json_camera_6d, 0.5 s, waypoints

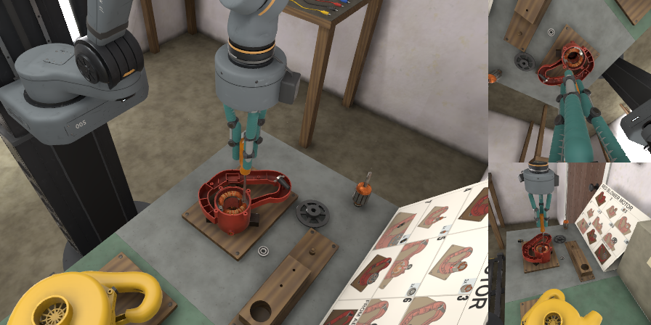R 3 -13 648, -3 68 73, -77 45 -45, 18. Camera 670, 2 -68 -73
{"arm": {"position": [0.003, -0.013, 0.648], "rotation": [0.639, 0.578, -0.507, -0.768, 0.452, -0.454], "gripper": 0.018}}

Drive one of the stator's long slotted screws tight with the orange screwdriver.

{"arm": {"position": [0.004, -0.012, 0.649], "rotation": [0.060, 0.733, -0.677, -0.998, 0.021, -0.066], "gripper": 0.010}}
